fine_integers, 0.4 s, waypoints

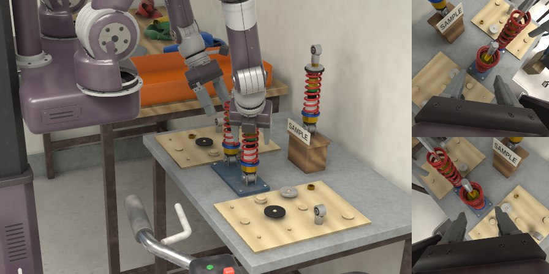R 432 -102 165, 29 42 -86, 83 -56 0, 64. L 435 96 165, 26 -45 -86, -87 -49 -1, 64. Base. Camera -260 -1369 840, 37 82 -43, 91 -40 1
43212,-10243,16472,-24840,-13177,-6866,6434,43526,9604,16543,24149,-14079,6787,6383,0,0,0

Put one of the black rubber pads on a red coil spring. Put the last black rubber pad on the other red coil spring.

44335,-19778,9999,-23899,-14429,-6509,6434,44308,19034,9878,23784,-14713,6600,6383,-1,6,0
